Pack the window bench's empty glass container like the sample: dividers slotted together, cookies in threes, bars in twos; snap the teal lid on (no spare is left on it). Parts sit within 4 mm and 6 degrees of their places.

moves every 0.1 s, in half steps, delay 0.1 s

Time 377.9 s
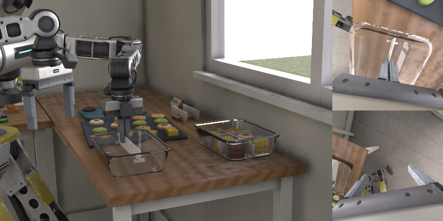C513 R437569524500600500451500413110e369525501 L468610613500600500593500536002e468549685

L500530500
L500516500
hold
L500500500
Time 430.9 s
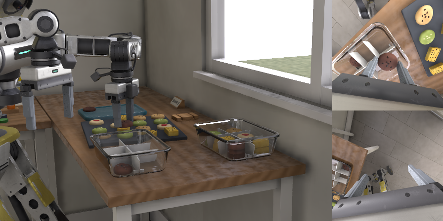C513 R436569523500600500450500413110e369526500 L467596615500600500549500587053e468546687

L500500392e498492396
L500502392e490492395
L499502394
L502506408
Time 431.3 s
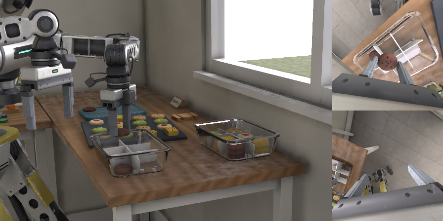C513 R436569523500600500450500413110e369526500 L467596592500600500548500588053e466544664

L507510429
L509516461
L510518487
L507514498
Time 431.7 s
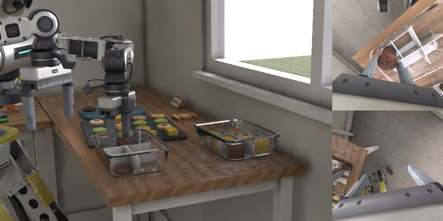C513 R436569523500600500450500413110e369526500 L468599582500600500548500588053e463545654

hold
hold
hold
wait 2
L499524502502500501500
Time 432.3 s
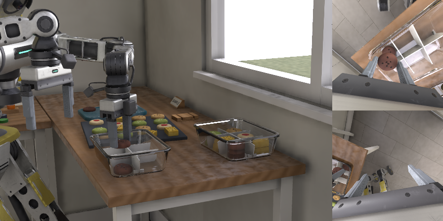C513 R436569523500600500450500413110e369526500 L468600582500600500548500588053e463546654

L500548504
L500556504
L502554505
L502544505
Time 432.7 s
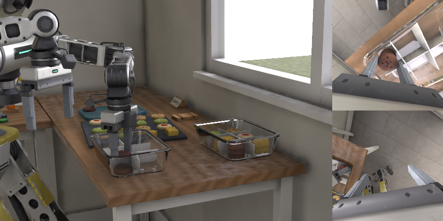C513 R436569523500600500450500413110e369526500 L469611583500600500548500588053e462552654

L500532504
L501516503
hold
L500500500
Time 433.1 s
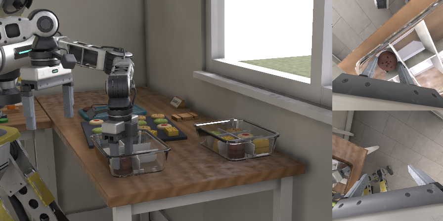C513 R436569523500600500450500413110e369526500 L469615583500600500548500588053e462554655

hold
L500500500500500500510
L500500500500500500503
L500494500
L499472497
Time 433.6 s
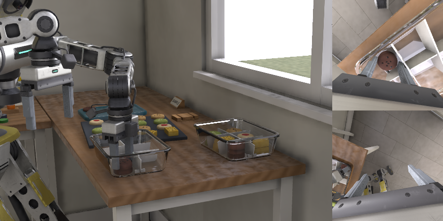C513 R436569523500600500450500413110e369526500 L469615583500600500548500588056e462554655

L499446497e506468502
L499422508e511454511
L503412525500500500504e516452526
L507436559
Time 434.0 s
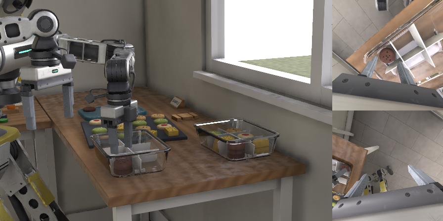C513 R436569523500600500450500413110e369526500 L469599585500600500548500588060e464545657

L513470591
L516490607
L516498612
L514502611e503500611
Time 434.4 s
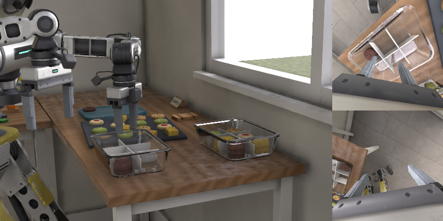C513 R436569523500600500450500413110e369526500 L472595607501600500548500588060e468545679

L514502611e494498612
L510502611502502501500e486500606
L505502612e477502607
L499502611e468498608
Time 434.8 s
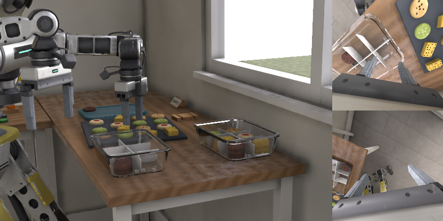C513 R436569523500600500450500413110e369526500 L474595631501600500549500587060e466545702

L494502612499500502500
L491500610
L489500610
L484500610502502501500
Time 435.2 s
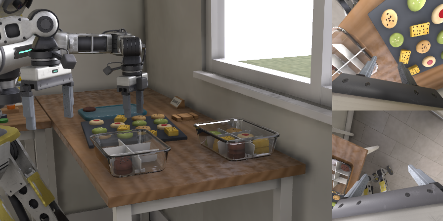C513 R436569523500600500450500413110e369526500 L472595655500600499549501587060e454544725

L480502610
L476502609
L474500608
L471500607
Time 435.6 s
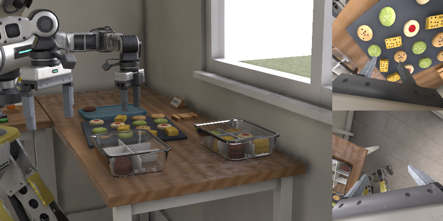C513 R436569523500600500450500413110e369526500 L467596679500600499550501587060e435542744

L467500605
L465500604
L462500606
L459500604e379484527
